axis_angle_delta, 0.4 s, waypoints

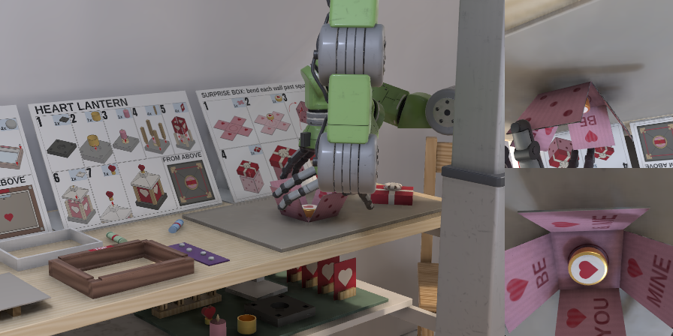R 434 -62 68, 0 -1 -100, -100 0 0, 126, tips 18 -100 127, 18 102 129, -18 102 129, -18 -101 129. L 337 21 62, 53 -13 -84, 34 94 8, 126, tips 19 100 127, 18 -103 129, -18 -102 129, -18 101 129. Base. Camera -917 1236 504, 76 -62 -20, -63 -78 0

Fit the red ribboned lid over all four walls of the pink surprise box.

right position: -0.1 2.7 -0.7; rotation: 0.98 0.18 -0.01 0.2; thumb: 0.0 0.0 0.0; index: 0.0 0.0 0.0; middle: 0.0 0.0 0.0; ring: 0.0 -0.1 -0.1
left position: 1.0 -5.6 -1.3; rotation: -0.27 -0.66 0.70 27.6; thumb: 0.0 0.1 -0.1; index: 0.0 0.0 0.0; middle: 0.0 -0.1 -0.1; ring: 0.0 0.1 -0.1
base: 0.0 0.0 0.0
